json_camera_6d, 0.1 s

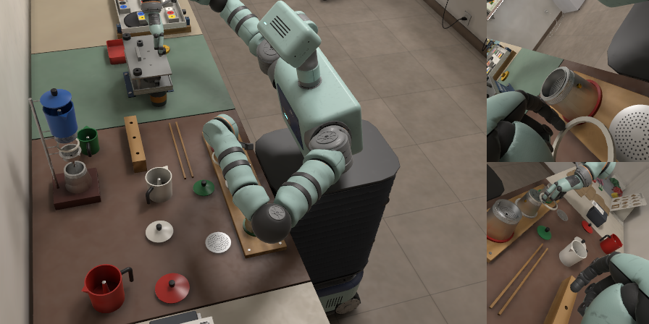R -269 -362 1655, -4 71 71, 19 70 -69, 40, tips 13 4 97, 13 75 97, 6 37 62. L -57 -19 1510, -4 72 70, 4 70 -72, 40, tips 13 -4 97, 13 -75 97, 5 -38 53. Base. Camera 1177, 4 -71 -70
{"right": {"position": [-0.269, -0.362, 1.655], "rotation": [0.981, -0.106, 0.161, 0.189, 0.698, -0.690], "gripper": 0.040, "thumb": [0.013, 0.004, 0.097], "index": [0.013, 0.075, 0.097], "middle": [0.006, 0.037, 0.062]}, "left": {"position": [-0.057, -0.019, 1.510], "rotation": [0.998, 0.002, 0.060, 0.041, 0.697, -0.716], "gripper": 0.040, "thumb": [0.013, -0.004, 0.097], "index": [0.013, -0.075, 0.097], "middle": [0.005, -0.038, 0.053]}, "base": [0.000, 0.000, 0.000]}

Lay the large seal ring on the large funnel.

{"right": {"position": [-0.269, -0.363, 1.655], "rotation": [0.981, -0.106, 0.161, 0.189, 0.698, -0.691], "gripper": 0.039, "thumb": [0.013, 0.004, 0.097], "index": [0.013, 0.075, 0.097], "middle": [0.006, 0.037, 0.062]}, "left": {"position": [-0.056, -0.060, 1.547], "rotation": [0.999, 0.024, 0.032, 0.006, 0.702, -0.712], "gripper": 0.024, "thumb": [0.013, -0.013, 0.096], "index": [0.013, -0.065, 0.096], "middle": [0.005, -0.038, 0.053]}, "base": [0.000, 0.000, 0.000]}
